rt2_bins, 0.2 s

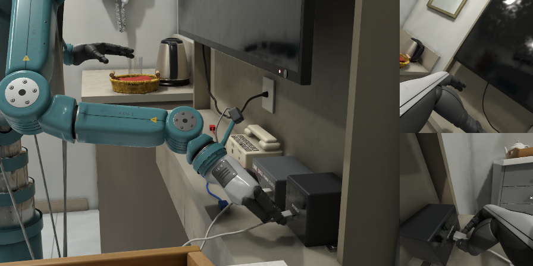R 306 -694 40, 68 -26 -69, -41 -91 -7, 5, tips 15 32 124, 16 59 125, 7 45 63. L 379 137 227, 47 -86 -18, -88 -45 -11, 96, tips 15 12 123, 21 -106 124, 4 -106 125. Base. Camera -257 -1345 405, 51 82 -25, 85 -53 0

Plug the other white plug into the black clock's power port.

0 128 128 128 128 128 128 255 128 128 128 128 128 128 128 128 128 128 128 128 128 128 128 0 128 128 128 128 128 128 128 128 128 128 128 128
